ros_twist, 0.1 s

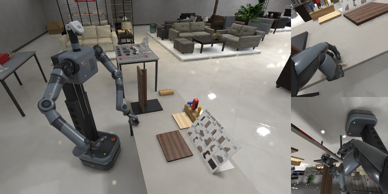R 404 -371 882, 47 88 7, -33 26 -91, 45, tips 17 16 123, 26 78 124, 6 77 124, -15 78 121. L 515 -30 730, 7 -33 -94, -87 -49 11, 8, tips 17 -30 107, 25 -64 109, 6 -44 75, -13 -40 67. Base. Camera 929 -1043 1799, -23 80 -56, 96 26 -1

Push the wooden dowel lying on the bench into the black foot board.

right_twist: {linear: {x: 0.000, y: 0.000, z: 0.000}, angular: {x: 0.00, y: 0.00, z: 0.00}}
right_gripper: {position: 0.046}
right_thumb: {thumb_x: 0.000, thumb_y: 0.000, thumb_z: 0.000}
right_index: {index_x: 0.000, index_y: 0.000, index_z: 0.000}
right_middle: {middle_x: 0.000, middle_y: 0.000, middle_z: 0.000}
right_ring: {ring_x: 0.000, ring_y: 0.000, ring_z: 0.000}
left_twist: {linear: {x: -0.004, y: -0.003, z: -0.011}, angular: {x: 0.00, y: 0.00, z: 0.00}}
left_gripper: {position: 0.008}
left_thumb: {thumb_x: 0.000, thumb_y: 0.000, thumb_z: 0.000}
left_index: {index_x: 0.000, index_y: 0.000, index_z: 0.000}
left_middle: {middle_x: 0.000, middle_y: 0.000, middle_z: 0.000}
left_ring: {ring_x: 0.000, ring_y: 0.000, ring_z: 0.000}
cmd_vel: {linear: {x: 0.000, y: 0.000}, angular: {z: 0.00}}
